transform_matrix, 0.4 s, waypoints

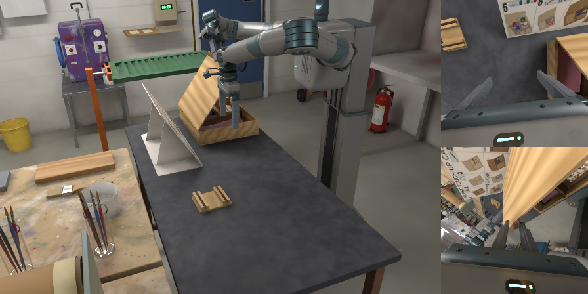R 502 -121 339, 1 78 -63, -83 -35 -44, 29. L 539 248 189, 0 0 -100, 15 -99 0, 127. Base. Camera 818 1589 791, -15 -87 -47, -98 19 -4
right matrix: 0.563 -0.827 0.008 0.502 -0.524 -0.350 0.776 -0.121 -0.639 -0.441 -0.630 0.339; gripper: 0.029
left matrix: 0.988 0.153 0.003 0.539 0.153 -0.988 -0.002 0.248 0.003 0.003 -1.000 0.189; gripper: 0.127
base: 0.000 0.000 0.000

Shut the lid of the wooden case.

right matrix: 0.722 -0.692 0.003 0.446 -0.437 -0.452 0.778 -0.129 -0.537 -0.563 -0.629 0.287
left matrix: 0.988 0.153 0.004 0.539 0.153 -0.988 -0.002 0.248 0.003 0.002 -1.000 0.189
